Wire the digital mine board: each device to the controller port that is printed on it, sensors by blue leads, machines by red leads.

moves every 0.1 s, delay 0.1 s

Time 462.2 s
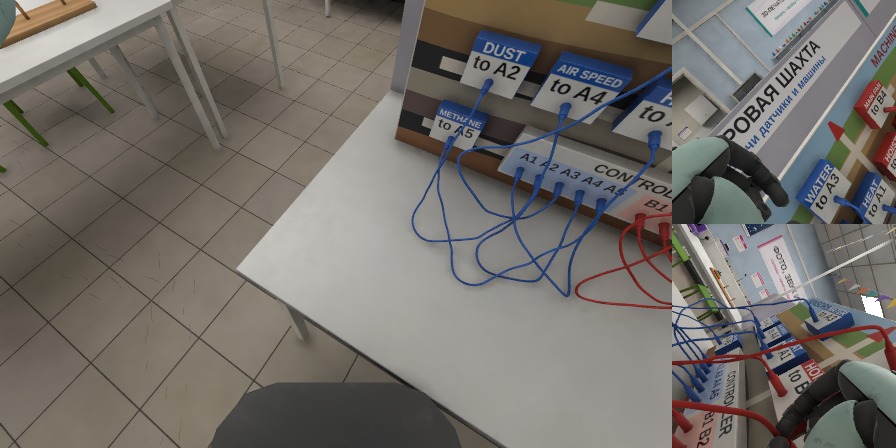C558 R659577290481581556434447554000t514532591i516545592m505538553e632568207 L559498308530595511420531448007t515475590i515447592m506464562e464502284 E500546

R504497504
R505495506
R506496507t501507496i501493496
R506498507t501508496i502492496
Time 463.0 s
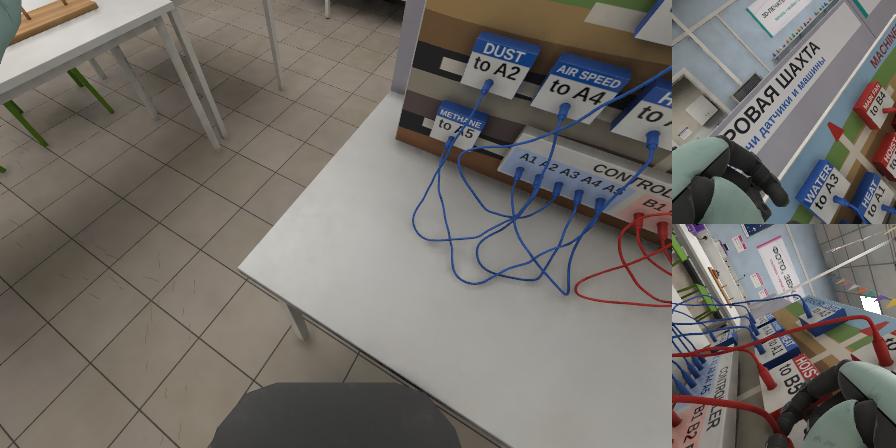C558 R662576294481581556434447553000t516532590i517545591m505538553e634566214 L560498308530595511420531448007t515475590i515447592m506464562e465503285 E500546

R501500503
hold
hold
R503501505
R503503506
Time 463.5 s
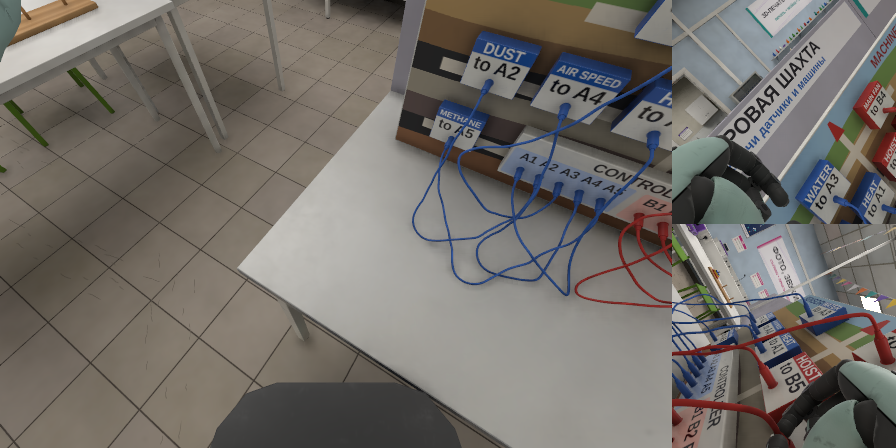C558 R662576294480581556434447553000t516532590i516545591m505538553e634566214 L560498308530595511420531448007t515475590i515447592m506464562e465502285 E500546

R503503507
R504502507
hold
R504500506
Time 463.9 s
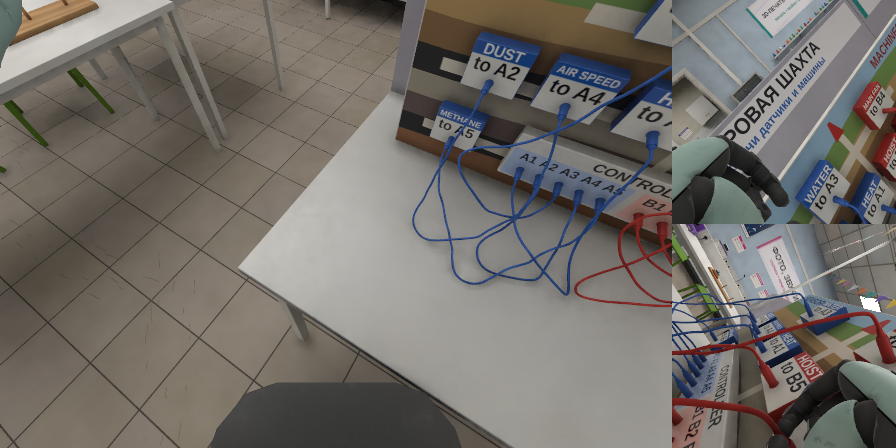C558 R662577294480580556434447553000t516532590i516545591m505538553e635566215 L560498308530595511420531448007t515475590i515447592m506464562e466503286 E500546

R501499501
R498498497
R498498497
R498497497
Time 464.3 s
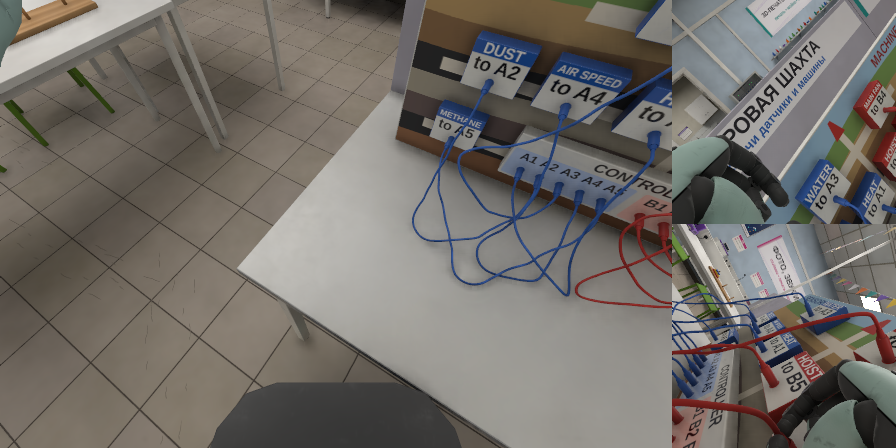C558 R661577292481581556434447554000t515532590i516545591m505538553e633566211 L560499308530595510420531448007t515475590i515447592m506464562e465502284 E500546

hold
Rt501510495i502490494
Rt501507497i502494496
Rt501506498i501495497
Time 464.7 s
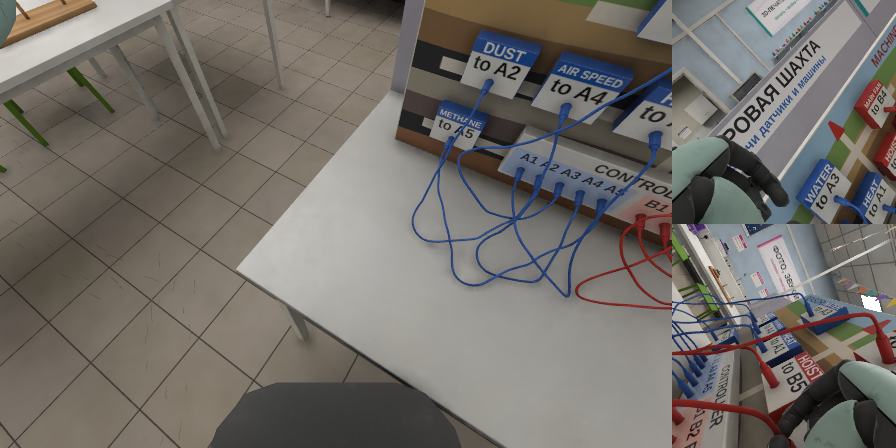C559 R661576292481581556434447554000t515532590i516545592m505538553e633566210 L559498308530595511420531448007t515475590i515447592m506464562e464502284 E500546

R497498498
R497497497t501507497i500493496
R497497497t501508496i501492496
Rt502510495i502491495
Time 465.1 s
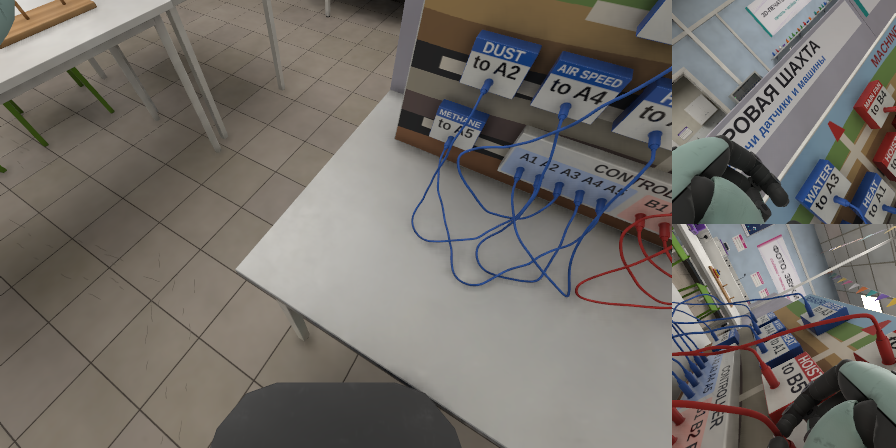C559 R661576292481581556434447554000t514532591i516545592m505538553e633566210 L559498308530595511420531448007t515475590i515447592m506464562e464502284 E500546

Rt502511494i502490494
Rt503512493i503489493
Rt502510494i502491494m500500501
Rt502503497i501498497m500499504
Rt501496499i499505499m500499508
Rt501493500i499508500m500500505
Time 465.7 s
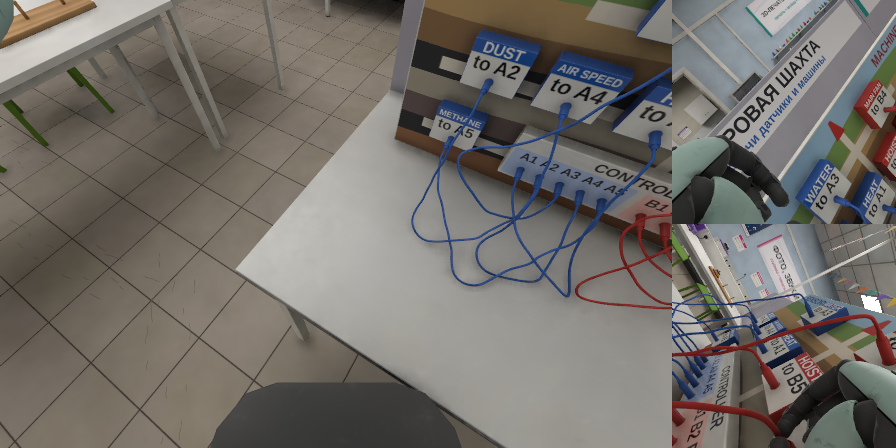C559 R661576291481581556434447554000t514531590i516547591m505536557e633566210 L559498308530595511420531448007t515475590i515447592m506464562e464502284 E500546

Rt501493500i499508500m500500503
Rt500496500i499504500m500500502
Rt500499500i500501500m500500502
Rm500500502
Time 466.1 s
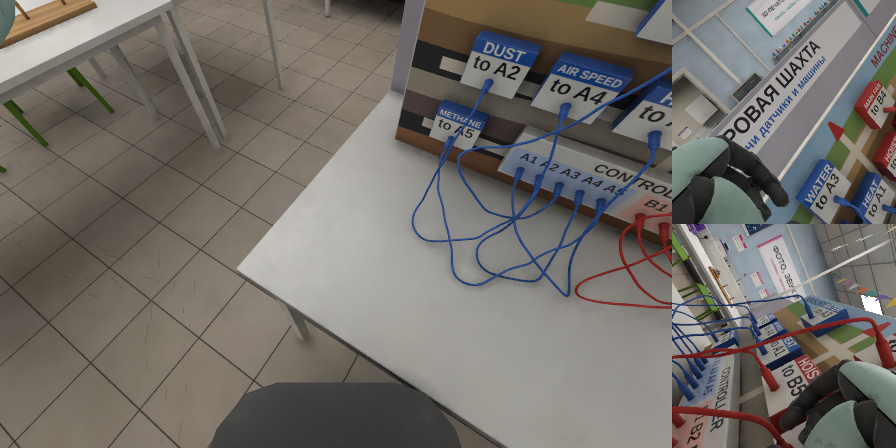C558 R661576292481581556434447554007t515525590i515554591m505536560e633566210 L559498308530595511420531448007t515475590i515447592m506464562e464502284 E500546

R499495496m500500502 L493503499502502500500
R499490490 L482510499505504499500
R497485481 L469518499509507497500
R496481473501501500500 L458526500512509496500
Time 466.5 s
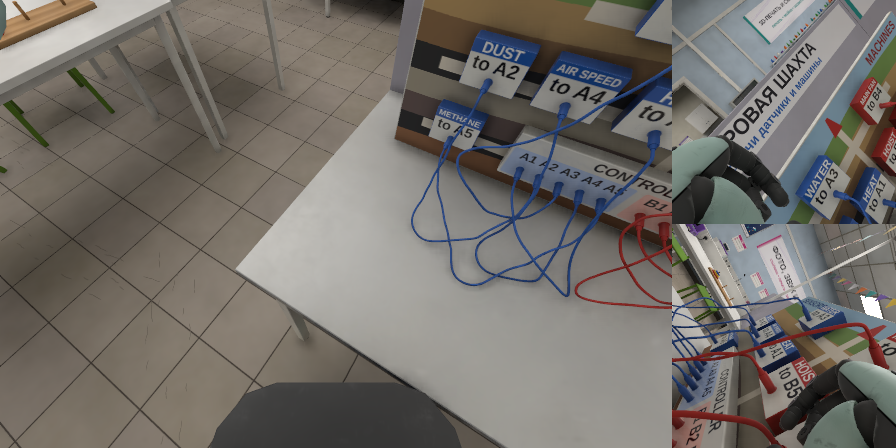C558 R661574289481581556434447554007t515525590i515554592m505536562e633565209 L554502308532594515419535453007t515475590i515447592m506464562e459504287 E500546

R495480466502501500500e495502478 L452531500514510495500
R495481462502501500500 L451534500514511495500
R496484460503501501500 L452534500513511494500
R495487459503501501500 L451534501513510493500
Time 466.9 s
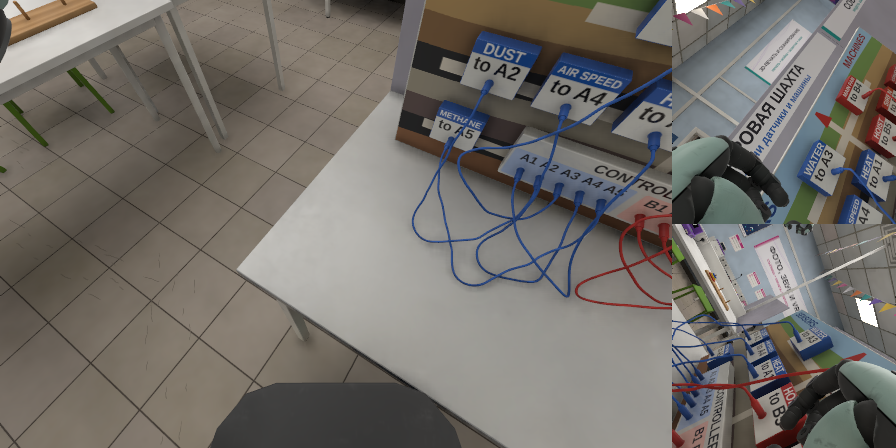C558 R660566274482579558435446554007t515525590i515554592m505536562e631566198 L535516309543586529417550475007t515475590i515447592m506464562e434521297 E500546

R494489458503501500500 L451534502512509492500
R493490457503501500500 L451534502511509492500
R493492457504501501500 L451535502510509491500e451564477
R493493457504501501500 L451535502509508490500e454564468
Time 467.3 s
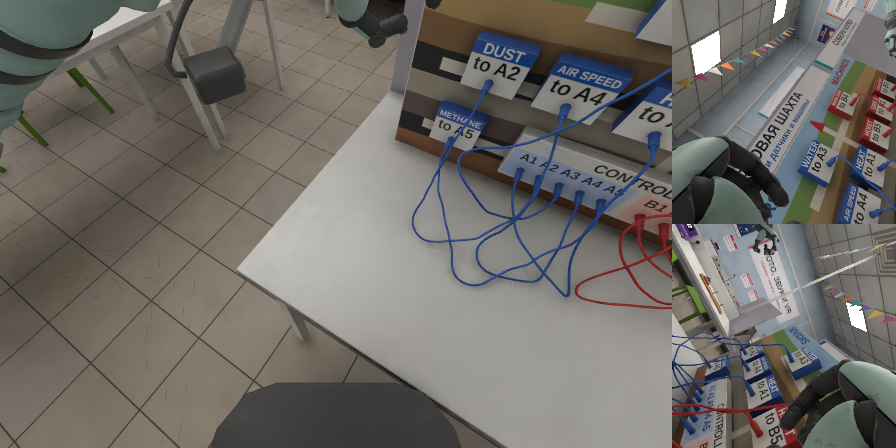C558 R657561253484576563437443552007t515525590i515554592m505536562e624567182 L511533311560571537424565499007t515475590i515447592m506464562e404553292 E500546

R493495458504501501500 L451535502508508489500e458560459
R493496459504501500500 L451534503507508488500e467560453
R494497464503501500500 L456530503506506489500e482558455
R495498472503501501500 L464525503504504491500
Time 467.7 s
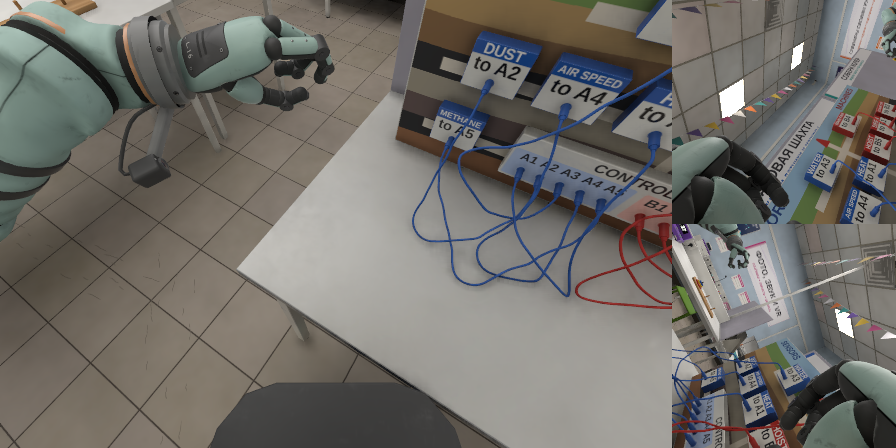C558 R655560238485572567438440551007t515525590i515554592m505536562e618568173 L493546312573557537435575513007t515475590i515447592m506464562e391574277 E500546

R497499482 L476517502502503494500
L490507501
R500499499500500500500
L499499500500500500500
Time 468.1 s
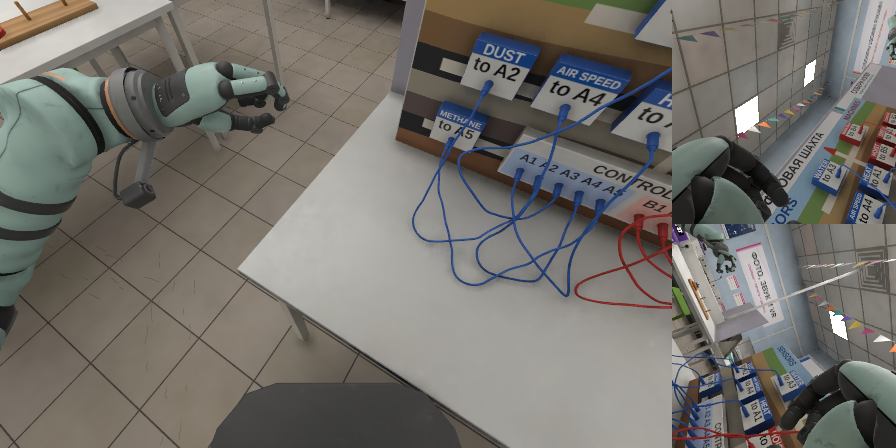C558 R654560232485571569439438550007t515525590i515554592m505536562e615568169 L485552313578551536441579518007t515475590i515447592m506464562e390589266 E500546

hold
hold
L499498499
hold
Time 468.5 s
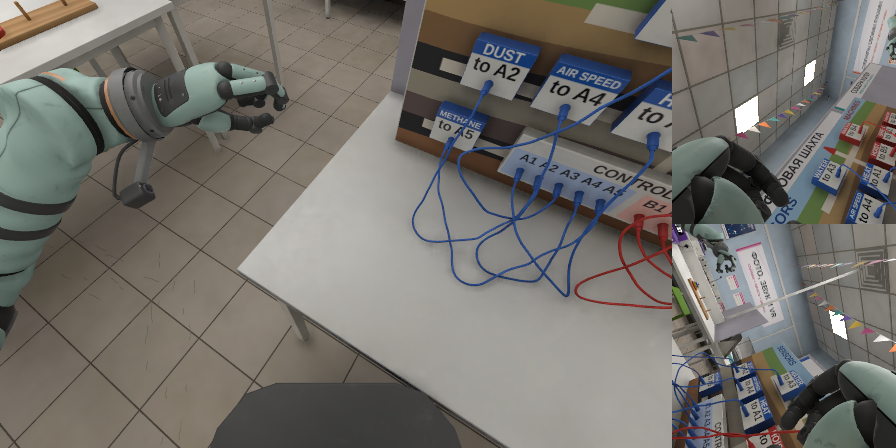C558 R654560232485571569439438550007t515525590i515554592m505536562e615568169 L485552313578550536441579518007t515475590i515447592m506464562e390589267 E500546

R500499500
hold
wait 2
E492497
E468491
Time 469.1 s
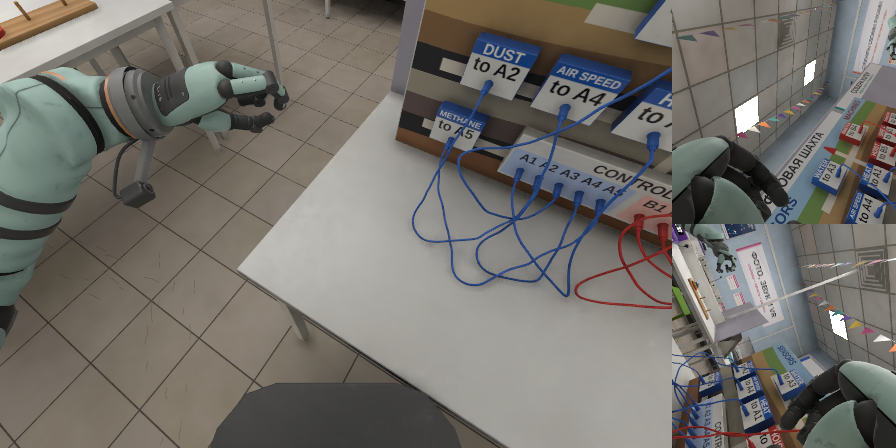C558 R654560232485571569439438550007t515525590i515554592m505536562e615568170 L485552313578551536441579518007t515475590i515447592m506464562e390589266 E500546

E436483
E405475
E386470
E385470
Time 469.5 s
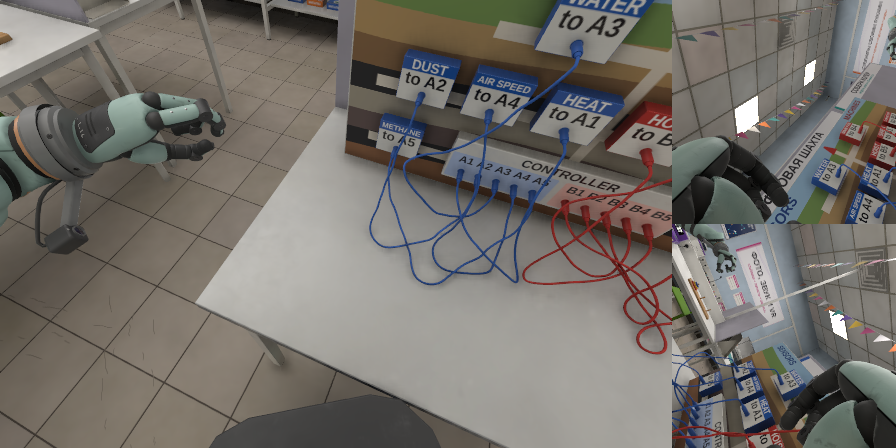C554 R650561265470571564430438535007t515525590i515554592m505536562e625570196 L467554307568551553438579504007t515475590i515447592m506464562e384590240 E487543

E402475
E434483
hold
hold
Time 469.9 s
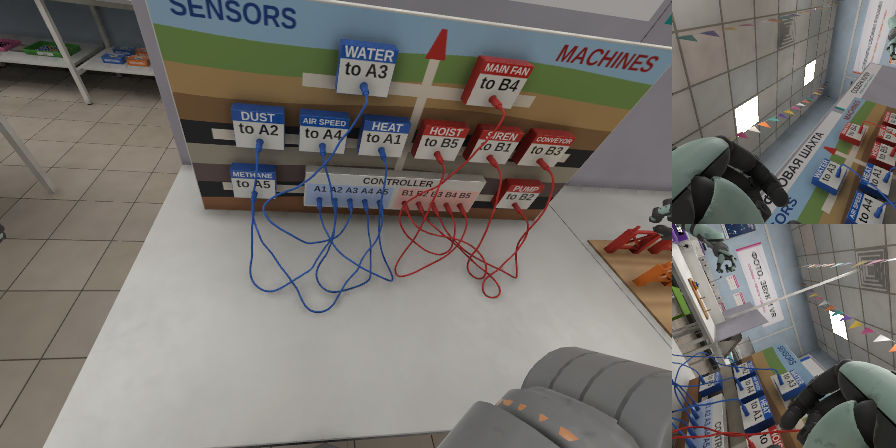C545 R619565324445571545421438502007t515525590i515554592m505536562e627573250 L436557284539551577442579478007t515475590i515447592m506464562e390593189 E461536

hold
hold
hold
hold
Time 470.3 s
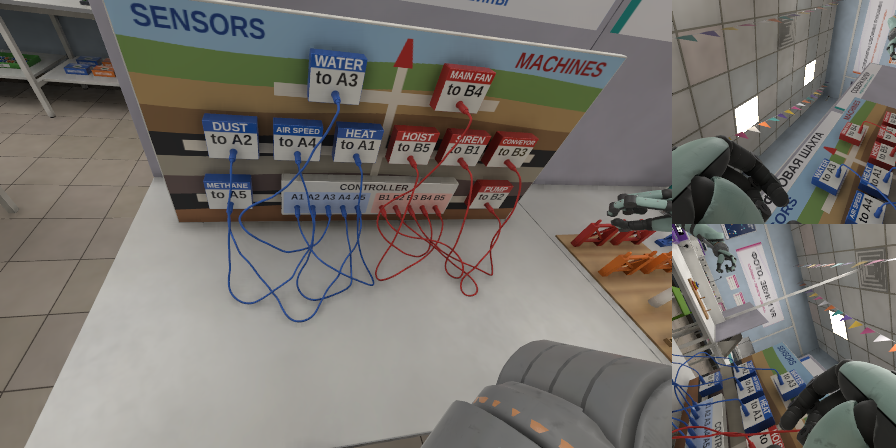C544 R615565330443571542421438498007t515525590i515554592m505536562e625573256 L434557281536551579444579475007t515475590i515447592m506464562e392594183 E459535

hold
hold
hold
hold
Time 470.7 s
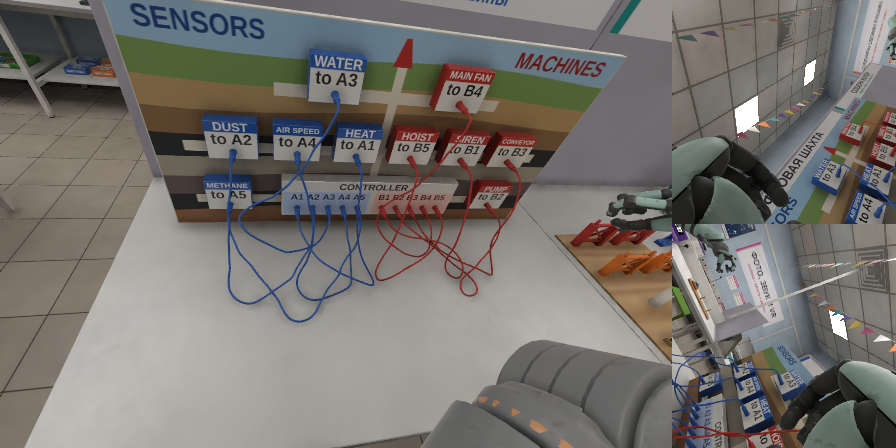C544 R615565330443571542421438498007t515525590i515554592m505536562e625573256 L434557281536551579444579475007t515475590i515447592m506464562e392594183 E459535

hold
hold
hold
hold
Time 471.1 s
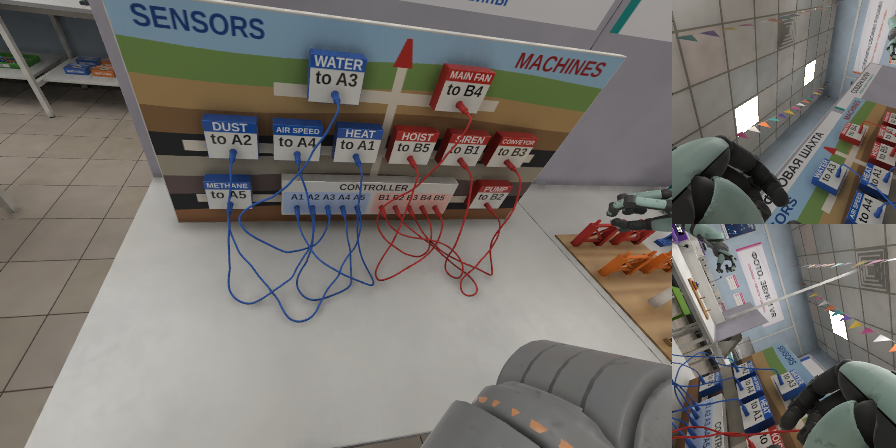C544 R615565330443571542421438498007t515525590i515554592m505536562e625573256 L434557281536551579444579475007t515475590i515447592m506464562e392594183 E459535

done
